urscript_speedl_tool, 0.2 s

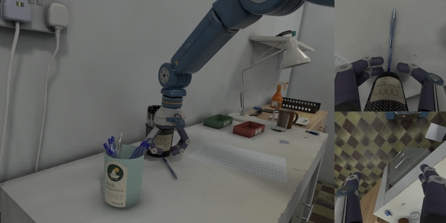R 779 195 854, 0 100 0, -99 0 -12, 126, tips 0 -75 146, 12 74 147, -12 74 147. L 23 284 693, -1 100 4, -95 0 -32, 25, tips 0 22 130, 12 -21 131, -12 -21 131. Camera 1136, 2 22 98, 100 -9 0

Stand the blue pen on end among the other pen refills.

speedl(in_tool([0.000, 0.000, 0.000, 0.00, 0.00, 0.00]), a=5) # right
rq_move(0) # right
set_thumb([0.000, 0.000, 0.000]) # right
set_index([0.000, 0.000, 0.000]) # right
set_middle([0.000, 0.000, 0.000]) # right
speedl(in_tool([-0.009, -0.003, 0.022, -0.01, -0.03, 0.03]), a=5) # left
rq_move(205) # left
set_thumb([0.000, 0.000, 0.000]) # left
set_index([0.000, 0.000, 0.000]) # left
set_middle([0.000, 0.000, 0.000]) # left
